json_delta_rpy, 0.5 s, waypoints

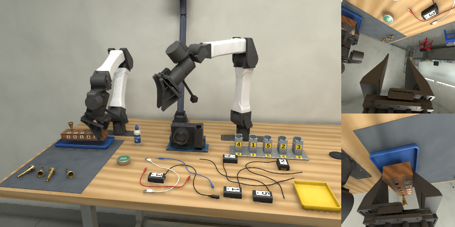R 207 -328 47, 1 -35 -94, 100 2 0, 60. L 331 -17 227, 43 -64 -64, 84 54 3, 46. Camera 1336 210 541, -93 -18 -31, -18 98 -3

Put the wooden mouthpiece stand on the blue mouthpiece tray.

{"right": {"position": {"x": -7.0, "y": -0.4, "z": -22.5}, "rotation": {"roll": 0.3, "pitch": 0.8, "yaw": -0.1}, "grip": 0.66}, "left": {"position": {"x": 0.0, "y": -0.2, "z": 0.1}}}
